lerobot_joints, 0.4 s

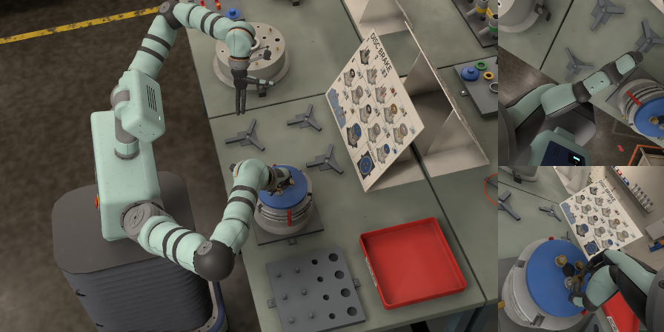R joints 136 83 -107 131 -110 60 -142, 459 -154 1035, 0 -1 -100, 90 43 0, 6, tips 15 25 90, 15 51 91, 5 37 55. L joints 113 78 -74 108 -71 100 -69, 419 112 1112, -21 -89 -41, 9 -44 89, 71, tips 101 -4 42, 19 -89 104, 4 -85 108. Torso joints 180. Base. Camera 246 -1158 2545, 8 59 -80, 97 -23 -7
{"right_j1.pos": 136.0, "right_j2.pos": 83.2, "right_j3.pos": -107.2, "right_j4.pos": 130.8, "right_j5.pos": -110.1, "right_j6.pos": 60.2, "right_j7.pos": -141.6, "right_grip.pos": 7, "right_thumb_x.pos": 14.7, "right_thumb_y.pos": 25.3, "right_thumb_z.pos": 90.2, "right_index_x.pos": 15.0, "right_index_y.pos": 51.1, "right_index_z.pos": 91.4, "right_middle_x.pos": 5.4, "right_middle_y.pos": 36.6, "right_middle_z.pos": 54.6, "left_j1.pos": 113.0, "left_j2.pos": 78.1, "left_j3.pos": -73.9, "left_j4.pos": 108.5, "left_j5.pos": -71.3, "left_j6.pos": 99.9, "left_j7.pos": -69.2, "left_grip.pos": 88, "left_thumb_x.pos": 100.8, "left_thumb_y.pos": -3.5, "left_thumb_z.pos": 42.3, "left_index_x.pos": 19.2, "left_index_y.pos": -89.4, "left_index_z.pos": 104.0, "left_middle_x.pos": 3.9, "left_middle_y.pos": -85.4, "left_middle_z.pos": 107.8, "t1.pos": 180.5, "forward.pos": 0.0, "left.pos": 0.0, "turn_left.pos": 0.0}

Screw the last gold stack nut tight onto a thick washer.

{"right_j1.pos": 135.2, "right_j2.pos": 83.1, "right_j3.pos": -107.1, "right_j4.pos": 130.7, "right_j5.pos": -109.9, "right_j6.pos": 59.2, "right_j7.pos": -141.7, "right_grip.pos": 0, "right_thumb_x.pos": 15.1, "right_thumb_y.pos": 28.3, "right_thumb_z.pos": 88.8, "right_index_x.pos": 16.0, "right_index_y.pos": 47.6, "right_index_z.pos": 89.6, "right_middle_x.pos": 5.3, "right_middle_y.pos": 36.6, "right_middle_z.pos": 55.3, "left_j1.pos": 113.0, "left_j2.pos": 78.1, "left_j3.pos": -73.9, "left_j4.pos": 108.5, "left_j5.pos": -71.3, "left_j6.pos": 99.9, "left_j7.pos": -69.2, "left_grip.pos": 89, "left_thumb_x.pos": 101.0, "left_thumb_y.pos": -3.7, "left_thumb_z.pos": 42.1, "left_index_x.pos": 19.1, "left_index_y.pos": -89.9, "left_index_z.pos": 104.0, "left_middle_x.pos": 3.8, "left_middle_y.pos": -86.2, "left_middle_z.pos": 107.1, "t1.pos": 180.5, "forward.pos": -0.1, "left.pos": 0.0, "turn_left.pos": 0.0}
